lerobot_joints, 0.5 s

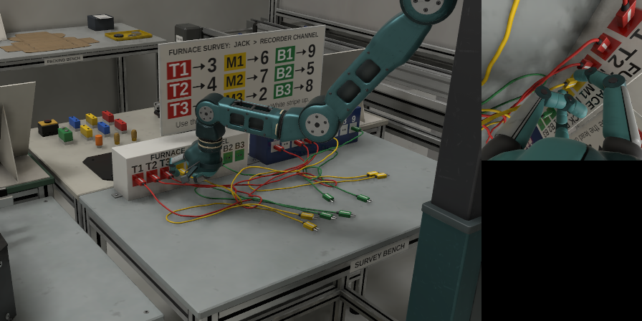R joints -36 28 66 -2 -91 35, 561 268 55, 70 1 -72, 72 1 70, 40, tips 0 29 106, 27 15 149, -22 13 152. Torso joints 783. Base. Camera -744 1017 730, 76 -53 -39, -56 -82 3
{"j1.pos": -35.8, "j2.pos": 28.3, "j3.pos": 66.4, "j4.pos": -2.3, "j5.pos": -91.2, "j6.pos": 34.8, "grip.pos": 27, "thumb_x.pos": 0.0, "thumb_y.pos": 29.2, "thumb_z.pos": 106.2, "index_x.pos": 26.7, "index_y.pos": 15.4, "index_z.pos": 149.4, "middle_x.pos": -21.9, "middle_y.pos": 12.6, "middle_z.pos": 152.3, "t1.pos": 782.7, "forward.pos": 0.0, "left.pos": 0.0, "turn_left.pos": 0.0}

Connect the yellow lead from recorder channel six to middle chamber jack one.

{"j1.pos": -36.0, "j2.pos": 27.5, "j3.pos": 67.9, "j4.pos": -2.1, "j5.pos": -92.3, "j6.pos": 35.1, "grip.pos": 25, "thumb_x.pos": 0.0, "thumb_y.pos": 29.3, "thumb_z.pos": 105.6, "index_x.pos": 22.6, "index_y.pos": 12.8, "index_z.pos": 151.7, "middle_x.pos": -22.1, "middle_y.pos": 12.9, "middle_z.pos": 152.4, "t1.pos": 782.8, "forward.pos": -0.1, "left.pos": 0.0, "turn_left.pos": 0.0}
